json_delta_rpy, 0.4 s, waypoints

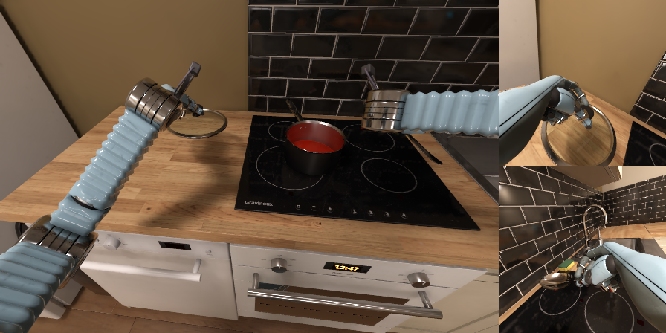R 684 -308 172, 73 17 -66, 27 -96 5, 0, tips 15 79 126, 26 96 127, 6 94 127, -10 64 58, -22 63 51. L 672 224 174, 56 -51 -66, -67 -74 0, 34, tips 16 -61 127, 25 -113 128, 7 -111 127, -10 -65 58, -22 -62 51. Camera 129 8 446, 75 8 -66, 11 -99 0

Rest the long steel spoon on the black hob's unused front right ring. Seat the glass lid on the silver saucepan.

{"right": {"position": {"x": -8.2, "y": -32.3, "z": -77.0}, "rotation": {"roll": -0.8, "pitch": 2.8, "yaw": -0.2}, "thumb": {"thumb_x": 1.0, "thumb_y": 5.3, "thumb_z": -1.7}, "index": {"index_x": -1.3, "index_y": -5.1, "index_z": -2.0}, "middle": {"middle_x": -0.4, "middle_y": -2.7, "middle_z": -1.1}, "ring": {"ring_x": -0.3, "ring_y": 0.3, "ring_z": 0.1}, "little": {"little_x": 0.6, "little_y": -0.1, "little_z": -0.3}}, "left": {"position": {"x": 5.3, "y": -90.1, "z": 8.2}, "rotation": {"roll": 0.2, "pitch": 0.0, "yaw": -6.9}, "grip": 0.18, "thumb": {"thumb_x": 1.0, "thumb_y": -6.1, "thumb_z": -0.4}, "index": {"index_x": -0.7, "index_y": 4.2, "index_z": -0.5}, "middle": {"middle_x": 0.0, "middle_y": 4.6, "middle_z": -1.2}, "ring": {"ring_x": 0.0, "ring_y": -0.1, "ring_z": 0.2}, "little": {"little_x": 0.8, "little_y": 0.5, "little_z": 0.2}}}
